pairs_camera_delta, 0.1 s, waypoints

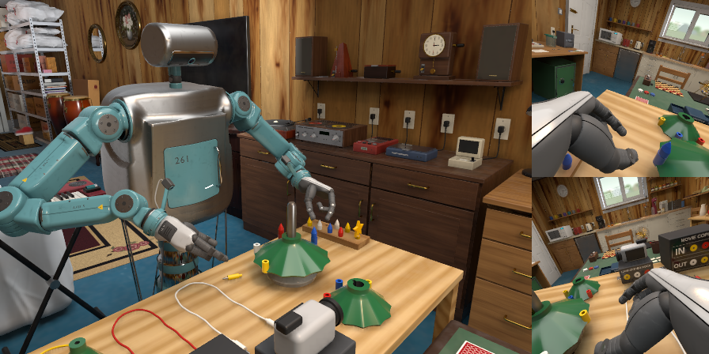R -111 166 883, 76 44 48, 41 26 -88, 44, tips 15 6 125, 15 87 126, 6 44 74. L 153 109 1090, -11 79 -60, -99 -3 14, 13, tips 15 -27 125, 16 -67 126, 6 -44 74. Base. Camera 1345, -2 -96 -29

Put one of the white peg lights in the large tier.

R: position x=+0 y=+0 z=+0 rotation rx=+0.0 ry=+0.4 rz=+0.2 grip=-1 thumb thumb_x=+0 thumb_y=+0 thumb_z=+0 index index_x=+0 index_y=+0 index_z=+0 middle middle_x=+0 middle_y=+0 middle_z=+1 | L: position x=+31 y=-6 z=+61 rotation rx=-0.1 ry=-0.2 rz=+0.0 grip=+1 thumb thumb_x=+0 thumb_y=+1 thumb_z=+0 index index_x=+0 index_y=+0 index_z=+0 middle middle_x=+0 middle_y=+0 middle_z=+0 | base forward=+0 left=+0 turn_left=+0.0
